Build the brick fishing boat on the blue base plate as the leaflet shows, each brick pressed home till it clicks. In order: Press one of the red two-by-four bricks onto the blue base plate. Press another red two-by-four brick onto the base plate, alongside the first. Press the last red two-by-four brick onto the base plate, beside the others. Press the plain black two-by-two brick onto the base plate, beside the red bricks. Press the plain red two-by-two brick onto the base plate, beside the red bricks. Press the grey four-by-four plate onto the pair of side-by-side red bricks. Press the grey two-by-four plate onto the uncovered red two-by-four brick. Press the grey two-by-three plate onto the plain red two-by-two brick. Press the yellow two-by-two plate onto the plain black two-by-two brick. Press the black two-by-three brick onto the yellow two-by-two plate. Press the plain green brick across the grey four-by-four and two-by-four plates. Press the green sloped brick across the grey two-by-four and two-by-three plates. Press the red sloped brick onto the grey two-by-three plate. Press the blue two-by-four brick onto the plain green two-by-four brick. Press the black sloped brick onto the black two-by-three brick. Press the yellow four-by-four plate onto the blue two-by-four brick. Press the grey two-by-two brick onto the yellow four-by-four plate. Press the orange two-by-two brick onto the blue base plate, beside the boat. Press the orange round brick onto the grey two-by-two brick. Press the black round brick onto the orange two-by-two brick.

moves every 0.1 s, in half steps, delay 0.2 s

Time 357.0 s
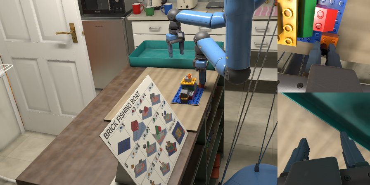C528 R537675682499600500592500539062e607616643 L561688613500600500537500593014e582642537

hold
L500502500500500500510
L500502500500500500509
hold
hold
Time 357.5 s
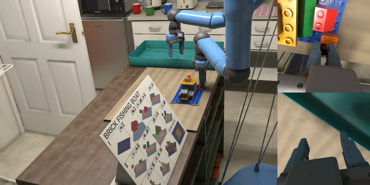C528 R537675682499600500592500539062e607616643 L561688613500600500537500593014e582642537

hold
hold
L500490500506500501500
L501474503514500503500
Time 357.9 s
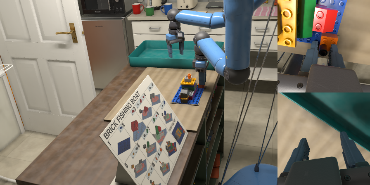C528 R537675683499600500592500539062e607616643 L561689614500600500537500593023e582642537

L500452504518500505500
L499430502513500505500
L493420496508500502538
L482418491505500503500
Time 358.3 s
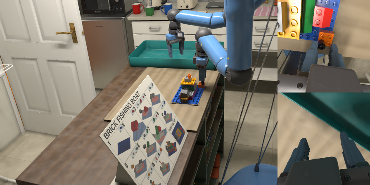C528 R537675682499600500592500539062e607616643 L561679614497599511537491592023e583641533

L464430475506500505500
L443450457505500507500
L426472442501500507500
L415492429496500507500
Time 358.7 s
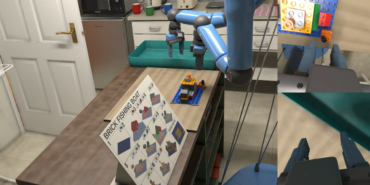C528 R537675683499600500592501539062e607616643 L553663609494599516537488592044e584641533

L409504424495498506500
L404508424493498505500
L404508424492500507500
L405512422490500506500
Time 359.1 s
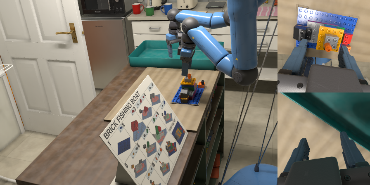C528 R537675682499600500592500539062e607616643 L534663592490599513537491592061e589641533

L417520430490498502500
L434532444492498498500
L457542462493500496500
L482546482493500496500
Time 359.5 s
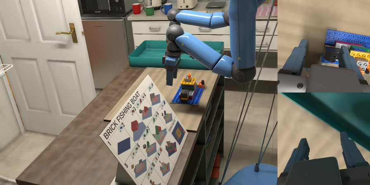C528 R537675683499600500592500539062e607616643 L516667578489599508537497593061e587641538

L496536495495500497500
L500518500
hold
hold
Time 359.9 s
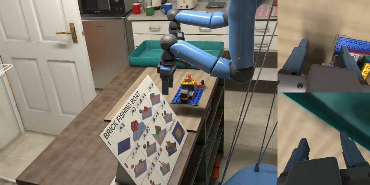C528 R537675683499600500592500539062e607616643 L514674575492600505537499593061e587641539

hold
hold
hold
hold
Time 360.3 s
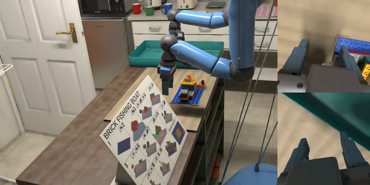C528 R537675682499600500592500539062e607616643 L514674575491600504537499593061e587641539

hold
hold
hold
hold
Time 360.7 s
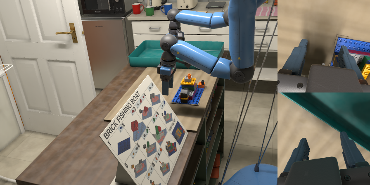C528 R537675683499600500592500539062e607616643 L514674575491600504537499593061e587641539

done
